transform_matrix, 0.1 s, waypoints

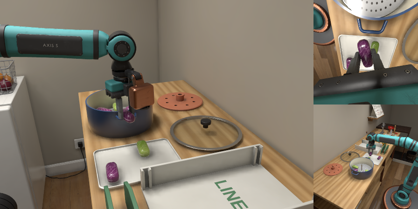R 529 -189 1001, 0 -1 -100, 100 4 0, 30. Camera 192 -942 1381, 48 79 -39, 85 -53 -2
matrix: -0.039 0.999 -0.002 0.529 0.999 0.039 -0.008 -0.189 -0.008 -0.003 -1.000 1.001; gripper: 0.030

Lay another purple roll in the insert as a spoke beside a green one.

matrix: -0.364 0.931 0.003 0.590 0.931 0.364 0.002 -0.109 0.001 0.003 -1.000 1.011; gripper: 0.028
